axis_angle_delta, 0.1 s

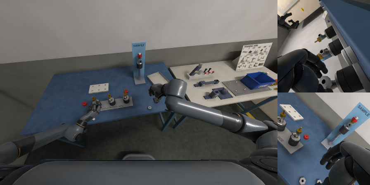R 463 -98 212, 0 1 -100, 93 37 0, 43, tips 17 17 123, 26 77 124, 6 76 124, -13 40 67. L 488 335 87, 98 17 -1, -17 96 -23, 35, tips 17 -22 123, 26 -73 124, 6 -73 125, -13 -40 67. Base. Head 0 52. Camera 126 1 696, 62 0 -79, 0 -100 0

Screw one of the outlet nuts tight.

right position: -0.1 0.0 0.0; gripper: 4.3; thumb: 0.0 -0.1 0.0; index: 0.0 0.0 0.0; ring: 0.0 0.0 0.0
left position: 0.0 0.0 0.0; rotation: -0.47 -0.25 0.85 0.3; gripper: 3.5; thumb: 0.0 0.0 0.0; index: -0.1 0.1 0.0; middle: 0.0 0.0 0.0; ring: 0.0 0.0 0.0
base: 0.0 0.0 0.0
